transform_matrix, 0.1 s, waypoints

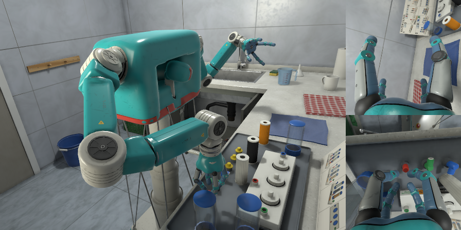R 360 -213 75, 1 1 -100, 73 68 1, 28, tips 0 -21 123, 20 0 123, 0 21 123, -20 0 123. L 299 501 361, 83 -52 -23, -56 -72 -41, 126, tips 0 73 123, 73 0 123, 0 -73 123, -73 0 123. Base. Camera 603 -714 566, -54 74 -40, 82 56 -7
right matrix: -0.682 0.731 0.010 0.360 0.731 0.682 0.006 -0.213 -0.003 0.012 -1.000 0.075; gripper: 0.028; thumb: 0.000 -0.021 0.123; index: 0.020 0.000 0.123; middle: 0.000 0.021 0.123; ring: -0.020 0.000 0.123
left matrix: -0.046 -0.563 0.825 0.299 -0.467 -0.718 -0.516 0.501 0.883 -0.409 -0.230 0.361; gripper: 0.126; thumb: 0.000 0.073 0.123; index: 0.073 0.000 0.123; middle: 0.000 -0.073 0.123; ring: -0.073 0.000 0.123
base: 0.000 0.000 0.000

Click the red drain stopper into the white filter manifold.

right matrix: -0.682 0.731 0.011 0.351 0.731 0.682 0.006 -0.207 -0.003 0.012 -1.000 0.055; gripper: 0.027; middle: 0.000 0.020 0.123
left matrix: -0.046 -0.562 0.826 0.299 -0.467 -0.719 -0.515 0.500 0.883 -0.410 -0.229 0.360
base: 0.000 0.000 -0.001
